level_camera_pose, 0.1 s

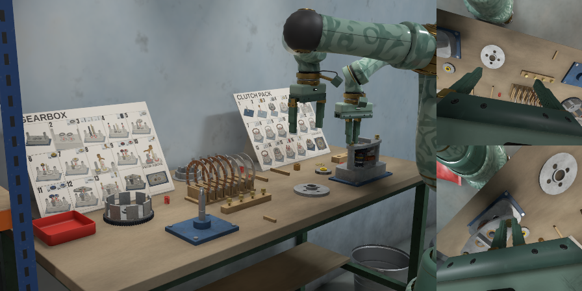R 432 324 1529, 0 100 -1, -97 0 -26, 12. L 251 248 1361, -1 100 0, -74 0 -67, 110. Base. Camera 466, 0 22 98, 100 0 0
R608581632500600499403500474012 L563562590499600500426500433110 B500500500

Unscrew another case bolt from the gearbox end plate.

R608581632500600499404500471000
